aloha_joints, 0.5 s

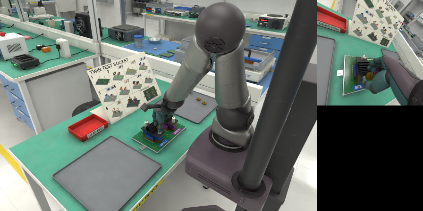R joints -83 32 -71 145 40 0 16, 361 17 101, 0 0 -100, 83 -56 0, 37, tips 21 24 123, 24 76 126, 6 76 125, -10 40 66, -21 39 59. Torso joints 674. Base. Camera -96 616 680, 52 -67 -53, -79 -62 1
[-1.451, 0.557, -1.232, 2.534, 0.693, 0.002, 0.284, 0.38, 0.021, 0.024, 0.123, 0.024, 0.076, 0.126, 0.006, 0.076, 0.125, -0.010, 0.040, 0.066, -0.021, 0.039, 0.059, 0.674, 0.000, 0.000, 0.000]

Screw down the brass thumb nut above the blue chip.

[-1.473, 0.592, -1.249, 2.527, 0.715, 0.032, 0.307, 0.20, 0.015, 0.028, 0.124, 0.024, 0.066, 0.125, 0.006, 0.066, 0.125, -0.010, 0.040, 0.066, -0.021, 0.038, 0.059, 0.674, 0.000, 0.000, 0.000]
